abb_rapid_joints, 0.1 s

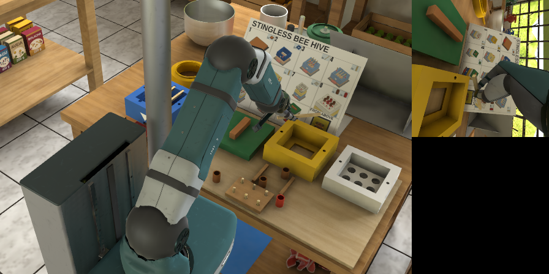R joints -93 43 97 -14 -57, 48 685 139, 48 47 -74, -70 71 0, 0, tips 15 39 124, 16 57 126, 6 45 63. Torso joints 708. Base. Camera 415 -447 1053, -38 65 -66, 85 53 4
MoveAbsJ [-92.6,43.3,97.0,-14.0,-56.6], vmax, fine, tool0;
g_MoveTo 0.0;
Set_thumb [15.5,39.5,124.3];
Set_index [16.3,57.3,125.6];
Set_middle [6.4,44.8,63.0];
Set_torso [708.3];
Set_base [0.0,0.0,0.0];

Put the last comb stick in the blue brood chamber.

MoveAbsJ [-92.7,43.3,96.9,-14.0,-56.5], vmax, fine, tool0;
g_MoveTo 0.3;
Set_thumb [17.1,50.3,120.5];
Set_index [17.8,46.8,121.9];
Set_base [5.4,0.2,3.6];
